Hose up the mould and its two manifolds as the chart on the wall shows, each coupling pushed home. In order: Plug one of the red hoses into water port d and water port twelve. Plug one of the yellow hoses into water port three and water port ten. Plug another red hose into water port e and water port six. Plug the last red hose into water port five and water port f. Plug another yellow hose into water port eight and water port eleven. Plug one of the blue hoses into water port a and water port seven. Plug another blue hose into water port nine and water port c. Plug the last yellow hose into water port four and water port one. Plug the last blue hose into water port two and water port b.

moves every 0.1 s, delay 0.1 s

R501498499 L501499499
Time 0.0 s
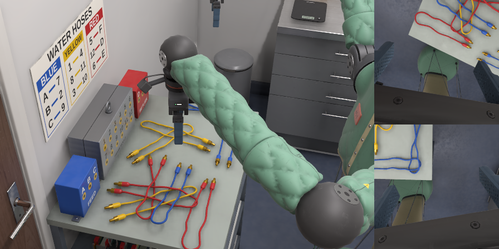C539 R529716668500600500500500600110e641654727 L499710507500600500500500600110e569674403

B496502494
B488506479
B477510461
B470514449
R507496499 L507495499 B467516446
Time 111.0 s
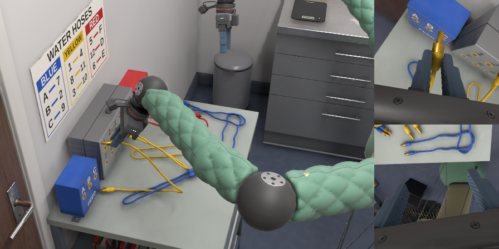C539 R538735643504592460524538589081e645688730 L451744536445584500489493599015e546690427

R489509477502505495500 L522429500497500505500e509470505
R483512468502508493500 L520429500496499504500e508470508
R479515460501510491500 L519430500497500504500e508471509
R476517455501511489503 L518429501497500504500e508471510
R475518453500512489500 L516430501498500503500e508474511
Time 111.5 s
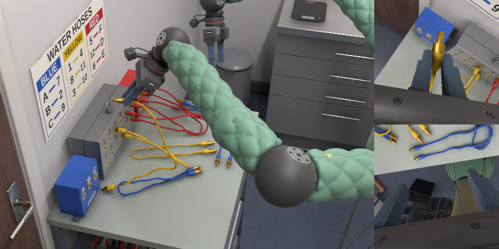C539 R529741628511592461540531586081e630683723 L462707536438579495490498599015e553672426

R474517451500513489504 L513429501498500502500e507474514
R475518452499513489500 L509433499e505477515
R475517453498513489500 L505435499500500501500e504479516
R475519452497514489500 L503437500500500501500e503480518
R475517452497514489500 L502444499e501483519
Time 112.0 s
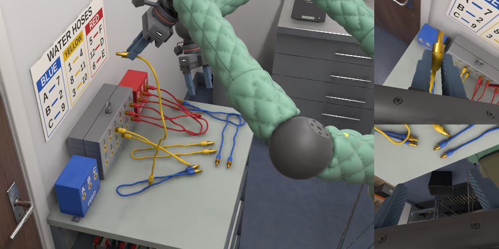C539 R515752603521588457565521573085e605681705 L467671537436577494490500599015e559657430

R474517451496514489500 L502457500e500487517
R474517453495514490503e459528467 L501478499
R474517451494514490500e461541471 L501500500
R473517451494515490504e463551473 L501521501
R472517452493515491500e466557474 L501536501
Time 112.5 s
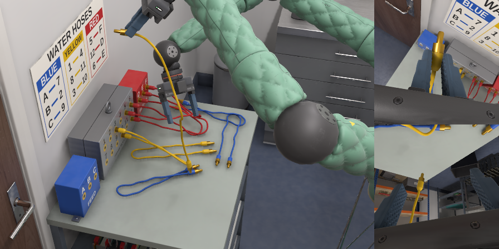C539 R500762577525579444585510552089e584691689 L467659537436577493490500599015e562651434

R473517453492515491500e470551472 L502541500
R477514458493514492500e475549474 L502538500
R481511465494512494500e480544477 L503531500
R486508475495509496500 L503522501
R491504485496506498500e490526486 L503515502
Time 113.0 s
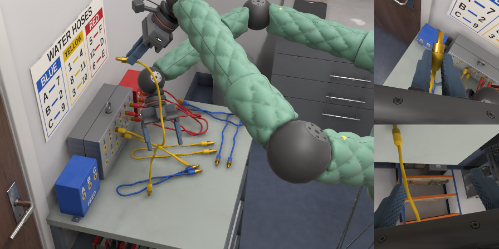C539 R487771554521568430596500530089e571714677 L466679536436576494490500599015e559658429

R496500494 L502505502
L502500502
hold
hold
hold
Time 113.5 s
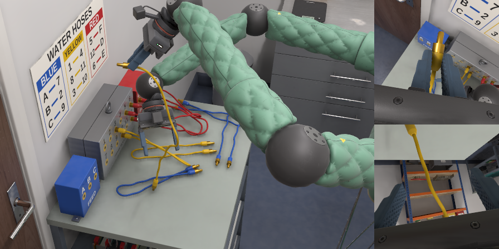C539 R485772551520566427597500526089e569719675 L467682537436577494490500599015e559660429

hold
R501499502 L502498502
R502499503 L502498503
R502498503
hold
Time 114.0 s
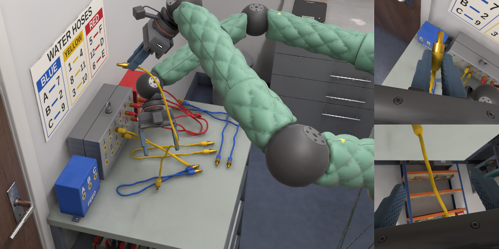C539 R485772552520566427597500526089e569719675 L466682537436577494490500599015e559660429

hold
L502498501
hold
hold
hold
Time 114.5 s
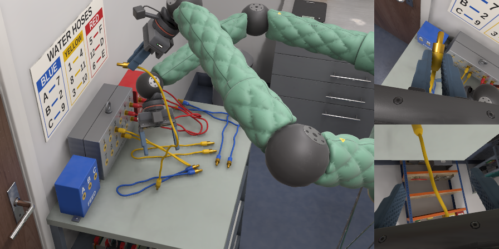C539 R485772552520566427597500526089e570719675 L467682537436577494490500599015e558660429

R499503501501496501494
R497510501502490503474
R492520500503482505500
R488527499504476507482
R488532498504474507500e476519447
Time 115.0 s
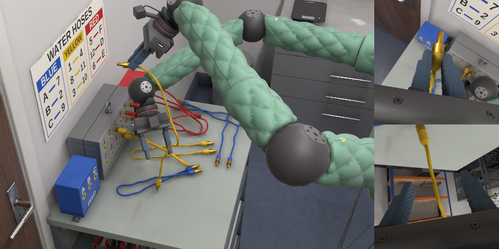C539 R482778552529569434590504544052e566722669 L467682537436577493490500599015e558660429

R491531497504475507495
R498527495503482506500
R505524492501490504500
R509521490500496502500
R511518489
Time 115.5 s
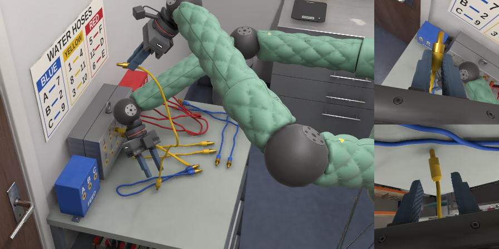C539 R480794549542575449570509571040e559729652 L467682537436577494490500599015e558659429

R509514490
R506508494501500500460
R504503497 L501498500
hold
R501498501
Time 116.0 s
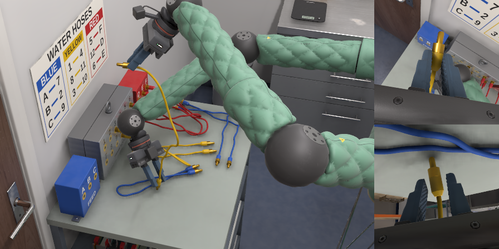C539 R483800545542576450570508571017e558733650 L466682537436577494490500599015e558659429

hold
hold
hold
hold
R501491501501500501500e497496491
R501482502502499503500
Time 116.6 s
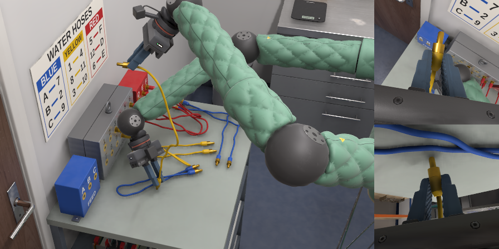C539 R482799545542576450570508571015e558733650 L466682537436577494490500599015e558659429

R501468502504498505500
R501458504507497507500 L503499501
R499449512511496511500e500458496 L503506502501501500500
R498449521514495514500e504449499 L504515502503501499500
R496457535517493518500e508450505 L505530504505503498500
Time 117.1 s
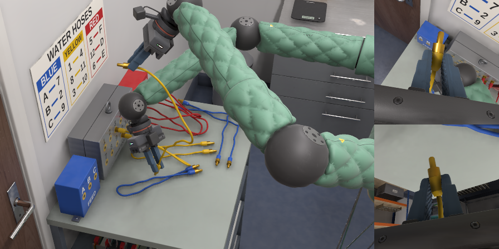C539 R482782547534585460566508575015e559716652 L467683537436577494490499600015e558660428

R495468548519491522500e513451512 L505545505506505498500
R493483558520490526500e518456520 L506557506508506497500
R491494563521490529500e521464525 L508564507509507496500
R491506564520489531500e521474528 L508568508510508495500
R491517561518489531500e520483528 L507567510510508495500
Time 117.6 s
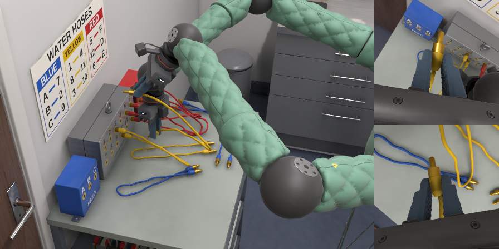C539 R478769573496600496550505587015e569688663 L469709539440579509499487599015e556675420

R491527557516489529500e516494525 L504567514510507495500
R491533551513490527500e511506522 L501565519509507496500
R489534539509492522500e504516516 L497561526508508496500
R486534531507493518500e497524509 L494561531508508495500
R482529521505495513500 L492561534509507495500
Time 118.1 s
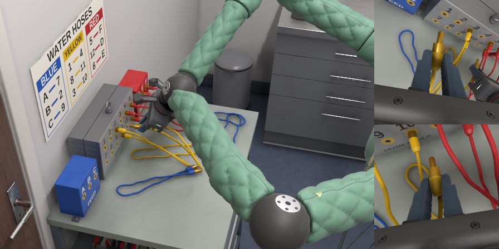C539 R473782599451586516533501595015e579684678 L470741546448581529509472596015e551694416

R481522513503497508500e490535502 L491559533509507495500
R484515507501499505500e491539504 L491557532508507496500
R489509505501499503500e493531502 L490554531507507496500
R495504503e494516497 L488547527506506497500
L485540522505505497500
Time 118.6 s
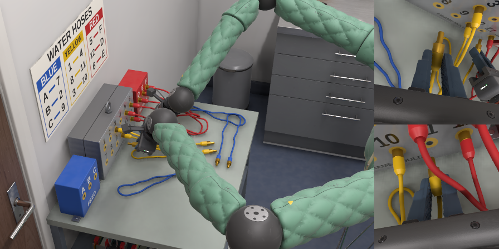C539 R464795607436575517526500596015e577697682 L465774563461579547518457588015e541713426

L482529515503503498500
L482520509502502499500
L487512506
L492507503
L496502502
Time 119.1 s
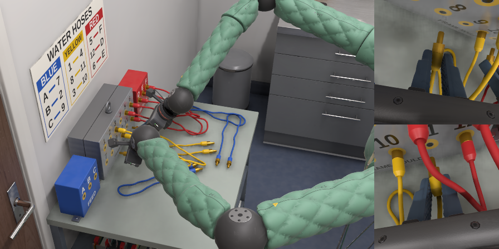C539 R463796607435574517526500597015e577697681 L456793572469578555522450584015e537725435

hold
hold
hold
R496499502 L497498502e495504512
R491499503 L492498503500501500500e495505513
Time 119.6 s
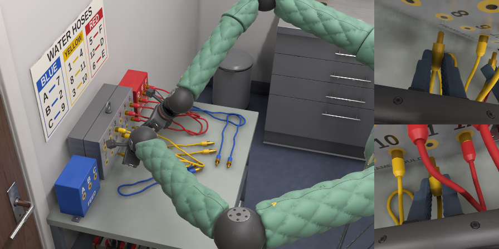C539 R463796608435574517526500597015e577697681 L454794573468578555522450584015e536726436

R488499504 L489498504
R488499504 L489498503
R490498504 L491498503
R493498502 L494498502
L497498502
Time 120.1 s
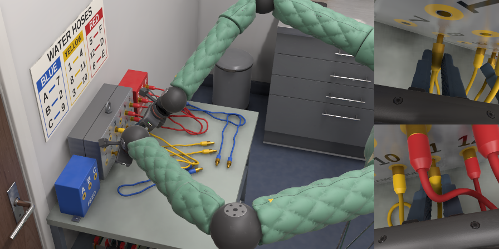C539 R457796609435574517526500597015e575699680 L448794574469578555523450584015e535726440

hold
hold
R494498502 L494498503
R491498503 L491498504
R488498504 L489498504
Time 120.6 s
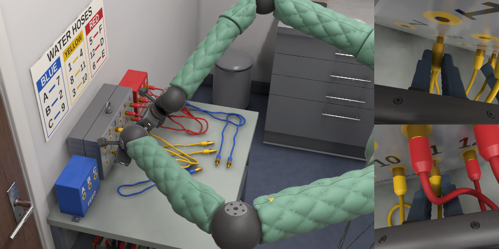C539 R457796609436575518526500597015e575699679 L448794574470578555523450584015e534727441

R486498504e493507491 L488498504
R484498505e493507491 L485498505
R482498505e493507491 L483498506
hold
R484498505 L488498505
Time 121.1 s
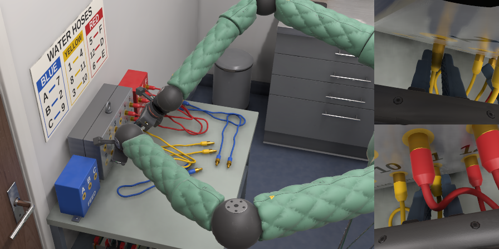C539 R455796610437576517526500597015e574700677 L446794575472579554522450584015e533728445

hold
hold
R488498504 L490498504
R495498502500500501500 L496498502501499502500
R502499500 L503498501500500501500
R504499500 L504498500
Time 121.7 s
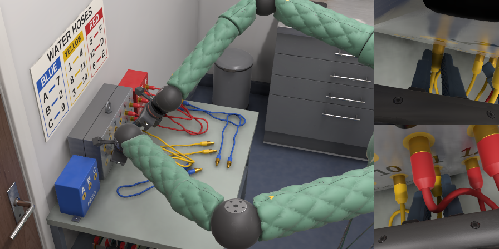C539 R454796610437575518526500596015e574700677 L445794575473579554523450584015e533728444

R504498500500500500515 L504498501500500500516
hold
hold
hold
hold
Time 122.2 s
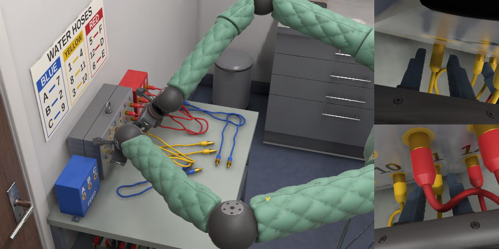C539 R455796610436575518526500596030e574700679 L446795575473579555523450584031e534728443

R504494500
R508490499e499499498
R516482498499500499500e503493502
R523474496499500499503e506489505 L502497500
R532465497499500498500e512482510 L503494497
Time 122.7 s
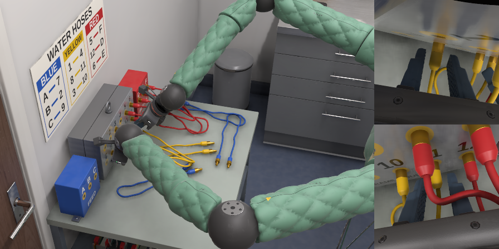C539 R458792609436575518526500596030e576696680 L446794575473579555523450584031e534727443

R540460498498500497509e517478514 L505489494
R547457502497500495500e523477520 L508482490
R552459504496500493506e527479523 L512475487499499500500
R558464506495499491500e530483525 L520471487497497500500
R562468506494499490507e533485527 L527468489495496499503
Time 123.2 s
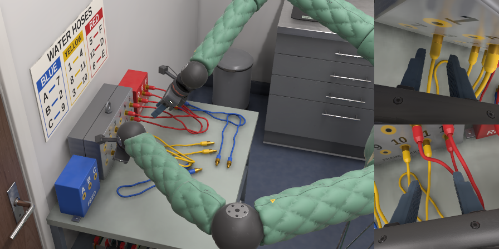C539 R480772608441580514526503596045e590682691 L449787571472579554522450584031e536723437

R565470507494500490500e534489528 L538468494492494497500
R566473507494500490507e535493528 L546471497489491496504
R567475507494499490500e536496527 L553477501487489494500e500466511
R567474506494499490506e538497526 L557484503486488493506e497469515
R568474506494499490500e539499526 L560493503486488492500e496474520
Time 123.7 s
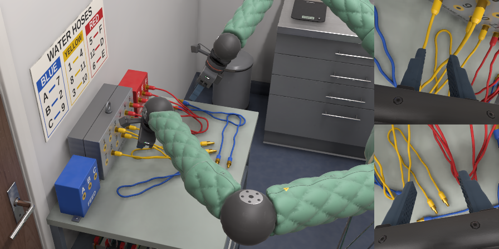C539 R514757612455589504526509596059e612674708 L470773567470588537507464593031e539706433

R568473506494499489507e540501525 L562501501486487491500e495479523
R568473506494498489500e541503524 L562510501487486490500e493486526
R567473505494498490506e541505522 L559518501488486489503e491494527
R562475504495499491500e537507519 L553526502490488490500e490502527
R557477504495499491500e534508517 L547532501492489491500e490509525
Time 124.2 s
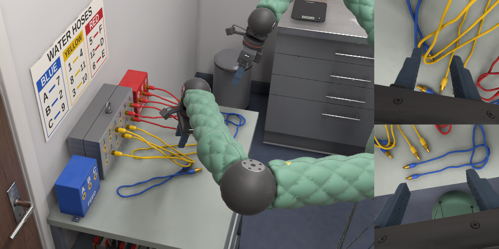C539 R549743615471595493525515596078e636674722 L501775568479597509480487597040e538694442

R543482502496499493500 L534532500494491493500
R531487501497499494500 L523529499496494494500
R516494499 L511521499498497497500
R505497498500500499503 L503513498
L501505498
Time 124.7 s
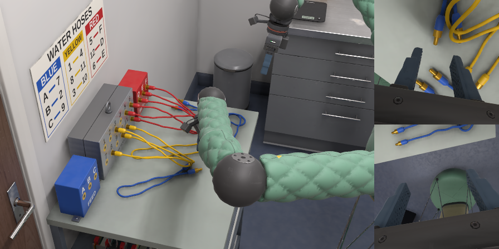C539 R570735617482597486525518595078e650677728 L517790568490599497466500594040e534699450

L501500499
hold
hold
hold
hold
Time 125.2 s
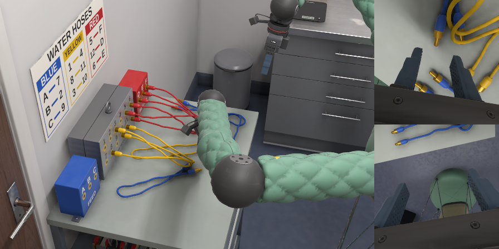C539 R570735617482597487526518595081e651677728 L517792569490599496466500594040e534700450

hold
hold
R501498498 L501499498
R501498497 L500499497
L500499497
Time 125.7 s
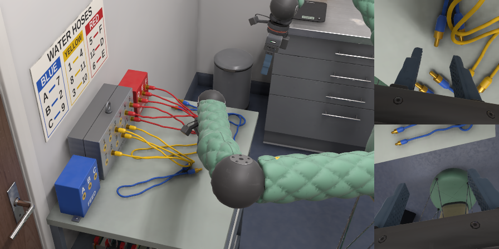C539 R570735616482597487526518595081e650677728 L517792568490599496466500594040e534700450

hold
hold
L501500499500500499485
L499507499502500496500
L497516499503500493481
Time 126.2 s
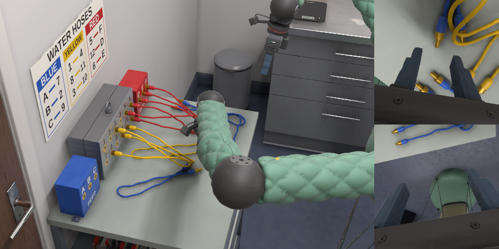C539 R570735616482597487526518595081e650676728 L517793568491600497466500594040e534700449

L497526498503500493500e496523502
L499530499502500495500
L501525500
L501515499
L501506499
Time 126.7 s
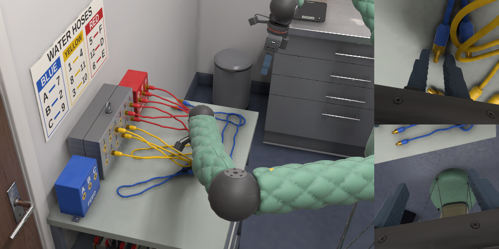C539 R569735616482597487526518595081e650677728 L515806568500600500466500594021e533709449

hold
hold
L501499499500500500480
hold
hold
hold
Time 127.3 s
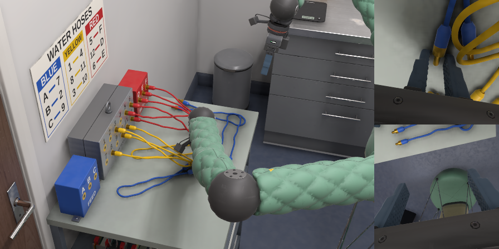C539 R570735616482597487526518595081e650677728 L516807568500600500466500594015e533710449

hold
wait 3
L500494499
L501489498500501500500
L503485493500505500500
L505485487500509500500
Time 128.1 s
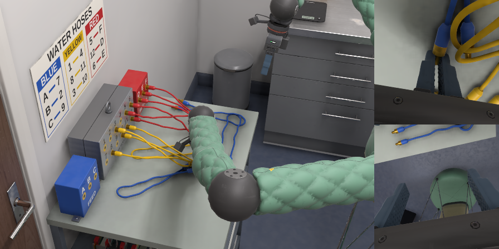C539 R570735616482597487526518595081e650677728 L516806568500600500466500594007e533709449

L507491481500514500500
L509498478500517500500
L507506482500513500500e503503490
L504510490500507500500e500506497
R501499499 L502510496e498508502
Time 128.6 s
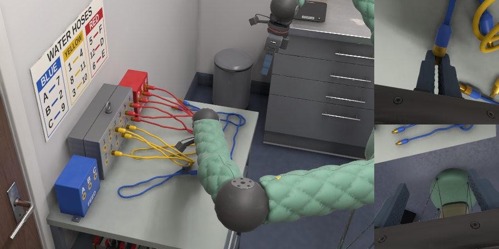C539 R570735616482597487526518595081e650677728 L519802560500600500487500599007e536708440

L501507499500501500513
L501502499
L501500499
hold
L501498499
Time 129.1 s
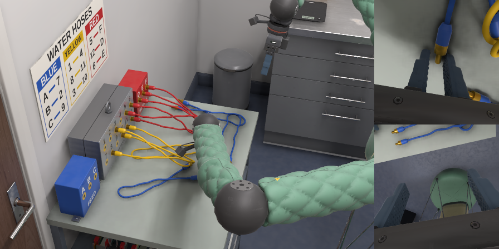C539 R570735616482597487526518595081e650676728 L519807558500600500492500600020e536710440

L501494499
L501489499500499501500
L500484499500495501500
L498480499500490501503
L497482498499483503500
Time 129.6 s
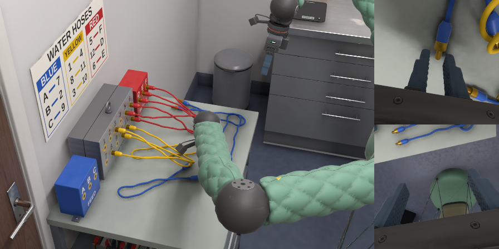C539 R570735616482597487526518595081e650676728 L519803558500600500488500599020e536708440

L496487498499476504504e499491507
L494492498499470504500
L493495498498467504500
L494497497497465504500
L494497496496465504503e495497516
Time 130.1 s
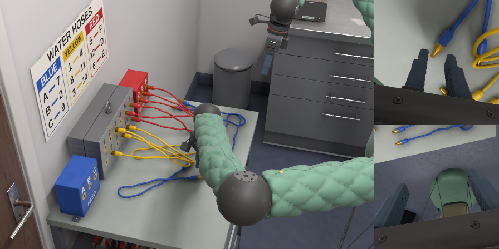C539 R570735616482597487526518595081e650676728 L516797558494600496446500584024e536703441

L494497496496465504500e495496517
L495497497496465503500e495496517
L496497497496466502500e495498517
L495496496495466502503e495499517
L496496497495466501500e495500517
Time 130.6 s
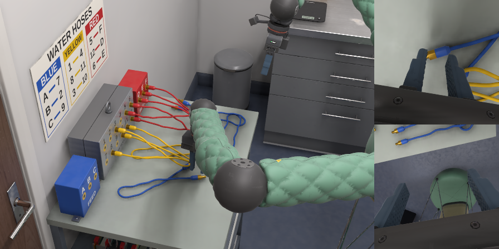C539 R570735616482597487526518595081e650676728 L513796557495599484406500534027e535699448

L496497497495465500500
L497497497495466500500
L497497497495466499504
L497497498495466498500
L497497498495466498500e496504512
